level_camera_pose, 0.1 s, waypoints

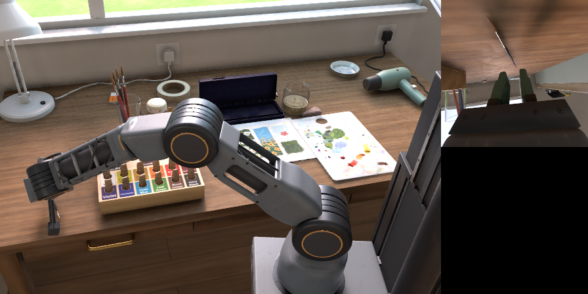R -396 746 797, -33 71 62, -88 1 -47, 22. Base. Camera 794, 2 61 79, 100 -3 0
R401686449467571562412501453022 B500500500

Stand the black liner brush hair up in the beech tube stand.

R401689450468571562411500454018 B500500499
